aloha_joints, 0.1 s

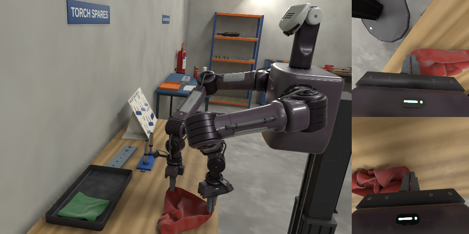R joints 83 13 -121 79 -56 -1 -15, 473 -63 70, -1 0 -100, -13 -99 0, 3. L joints 79 17 -122 109 -59 -21 123, 301 50 69, 0 0 -100, 84 55 0, 3. Torso joints 878. Base. Camera 354 1048 775, 11 -94 -32, -99 -14 7
[1.380, 0.293, -2.135, 1.904, -1.027, -0.368, 2.140, 0.02, 1.452, 0.230, -2.117, 1.382, -0.986, -0.011, -0.263, 0.03, 0.878, 0.000, 0.000, 0.000]

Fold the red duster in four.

[1.501, 0.351, -2.093, 2.044, -1.104, -0.280, 2.149, 0.05, 1.525, 0.330, -2.033, 1.533, -1.101, 0.001, -0.054, 0.00, 0.879, 0.000, 0.000, 0.000]
